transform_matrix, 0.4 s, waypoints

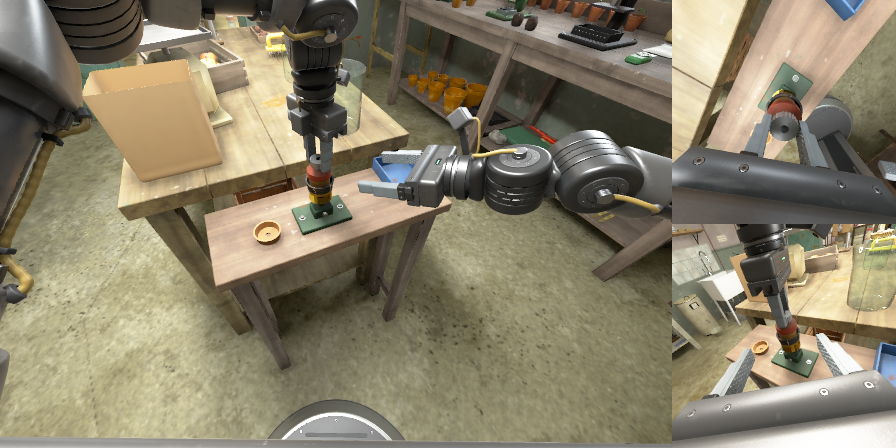R 517 -71 192, 48 82 -31, 87 -50 0, 87. L 584 40 167, 0 1 -100, -72 -69 0, 35. Camera 129 1 496, 65 1 -76, 1 -100 0
right matrix: 0.154 0.865 0.478 0.517 0.267 -0.502 0.823 -0.071 0.951 0.001 -0.308 0.192; gripper: 0.087
left matrix: 0.693 -0.721 -0.002 0.584 -0.721 -0.693 0.005 0.040 -0.006 -0.002 -1.000 0.167; gripper: 0.035

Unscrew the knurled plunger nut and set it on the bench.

right matrix: 0.153 0.865 0.478 0.517 0.267 -0.501 0.823 -0.071 0.952 0.001 -0.307 0.192
left matrix: 1.000 -0.025 -0.002 0.584 -0.025 -1.000 0.000 0.038 -0.002 0.000 -1.000 0.171; gripper: 0.025
